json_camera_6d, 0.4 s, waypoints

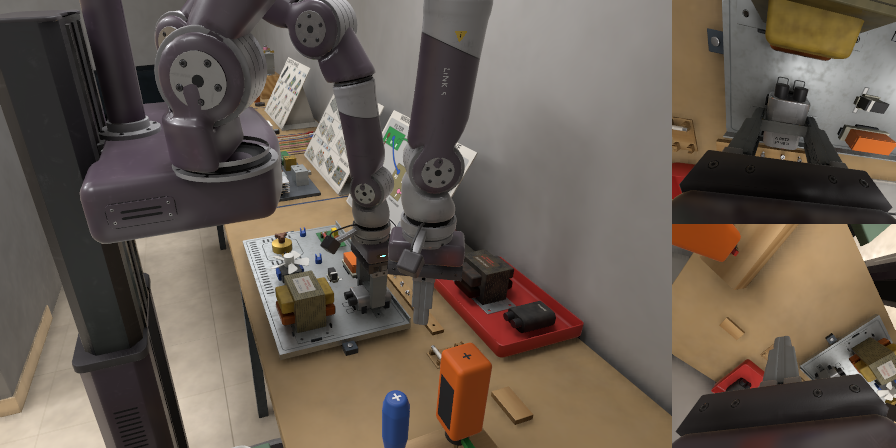R 121 125 670, 2 89 46, -98 -7 19, 0. L 69 133 934, 2 89 45, -32 -42 85, 56. Base. Camera 568, -3 -89 -45
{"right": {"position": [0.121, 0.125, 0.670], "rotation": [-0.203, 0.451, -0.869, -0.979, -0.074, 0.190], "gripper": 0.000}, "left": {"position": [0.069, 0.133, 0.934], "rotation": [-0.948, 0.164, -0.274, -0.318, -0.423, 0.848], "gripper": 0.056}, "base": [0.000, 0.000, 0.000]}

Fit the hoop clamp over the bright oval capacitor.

{"right": {"position": [0.121, 0.125, 0.670], "rotation": [-0.203, 0.451, -0.869, -0.979, -0.074, 0.190], "gripper": 0.000}, "left": {"position": [0.068, 0.133, 0.934], "rotation": [-0.948, 0.165, -0.274, -0.318, -0.417, 0.852], "gripper": 0.073}, "base": [0.000, 0.000, 0.000]}
